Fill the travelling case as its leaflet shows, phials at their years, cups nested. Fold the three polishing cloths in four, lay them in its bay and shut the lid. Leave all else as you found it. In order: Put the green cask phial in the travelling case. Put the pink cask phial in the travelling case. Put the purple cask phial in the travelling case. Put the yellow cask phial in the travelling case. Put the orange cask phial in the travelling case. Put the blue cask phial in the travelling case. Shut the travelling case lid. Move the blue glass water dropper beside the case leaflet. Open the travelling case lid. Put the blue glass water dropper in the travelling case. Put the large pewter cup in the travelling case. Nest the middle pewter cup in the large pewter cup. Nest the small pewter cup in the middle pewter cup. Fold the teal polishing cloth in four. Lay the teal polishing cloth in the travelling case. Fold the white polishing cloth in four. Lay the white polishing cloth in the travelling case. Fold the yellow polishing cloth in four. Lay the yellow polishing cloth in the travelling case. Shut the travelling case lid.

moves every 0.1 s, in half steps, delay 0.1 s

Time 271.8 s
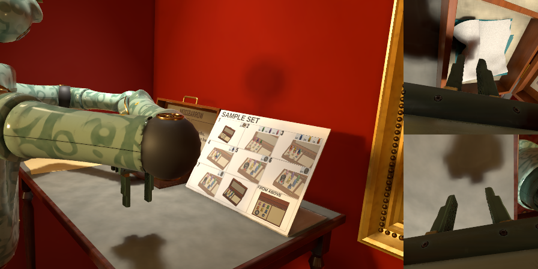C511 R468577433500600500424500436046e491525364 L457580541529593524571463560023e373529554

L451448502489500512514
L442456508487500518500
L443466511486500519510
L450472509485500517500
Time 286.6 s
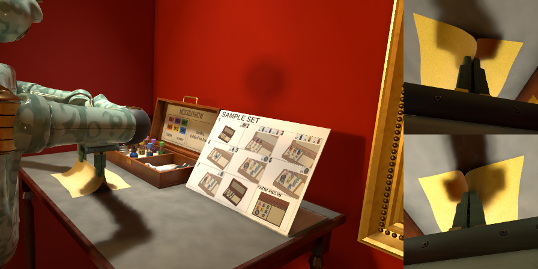C511 R423585507500600501422500438002e460532445 L394586543501600500578500562002e323524556

R534448501 L531446498500498500500
R542456497500498500500 L539452495
R549460493500498500500 L546458490499498502500
R552464490 L552464487500498500500
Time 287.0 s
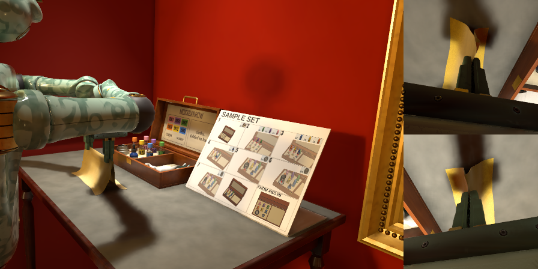C511 R432573507500600500423500436002e465523442 L402573543500600500577500563002e333519558

R554470487498498499500 L554470484
R556478482 L554478481501498498500
R557486478501500498500 L555486477
R559492475 L559492475501500498500
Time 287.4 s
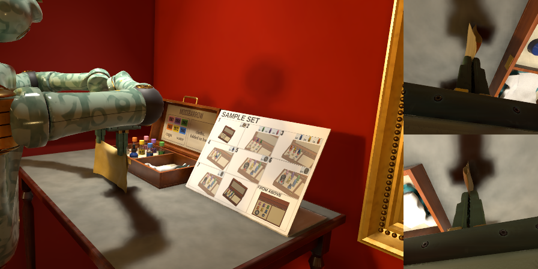C511 R442567505500600500424500435002e469519438 L412568540500600500577500564002e343517559

R561494473501500498500 L561494473
R559496472 L559494472503500497500
R559496472501500498500e530502463 L559496472e560490489
R558496474503500497500e527504463 L558496474501500496500
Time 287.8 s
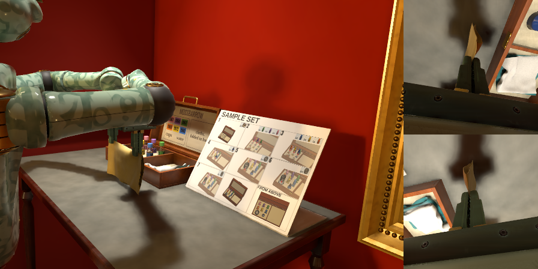C511 R455566499501600501423502436002e476518430 L425566534501600501576499564002e357516558

R558498474501500496500 L559498472501500496500
R558500474501500496500 L559500472504500495500
R555502474503500497500 L555502474504500495500
R554504475504500495500 L552504474504500495500
